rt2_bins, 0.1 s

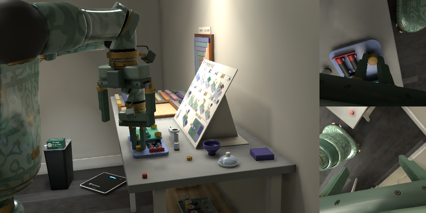R 444 -173 216, 0 0 -100, 89 -46 0, 110. L 437 160 32, 1 0 -100, -94 35 -1, 21. Base. Camera 533 -935 414, -2 97 -22, 100 1 -5

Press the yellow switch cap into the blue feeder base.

0 128 128 128 128 128 128 0 128 128 128 128 128 128 255 128 128 128
